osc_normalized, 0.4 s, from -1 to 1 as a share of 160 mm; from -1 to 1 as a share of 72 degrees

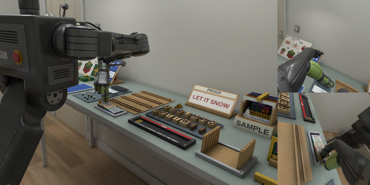R 374 -38 865, 0 0 -100, -84 -54 0, 10, tips 15 35 124, 24 60 126, 6 59 125, -10 43 56, -22 42 51. L 495 151 1175, 51 -69 -51, -86 -43 -26, 96, tips 15 12 123, 21 -106 124, 4 -106 125, -13 -107 122, -28 -104 102. Base. Camera -461 -714 1229, 83 48 -30, 51 -86 4

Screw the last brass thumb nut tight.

[-0.010, 0.000, 0.002, 0.002, 0.003, 0.536, 0.67, 0.000, -0.012, 0.000, 0.001, 0.016, 0.001, 0.000, 0.013, 0.001, 0.000, 0.000, 0.000, 0.000, 0.000, 0.000, 0.001, 0.002, -0.001, 0.000, 0.000, 0.000, -1.00, 0.000, 0.000, 0.000, 0.000, 0.000, 0.000, 0.000, 0.000, 0.000, 0.000, 0.000, 0.000, 0.000, 0.000, 0.000, 0.000, 0.000, 0.000]
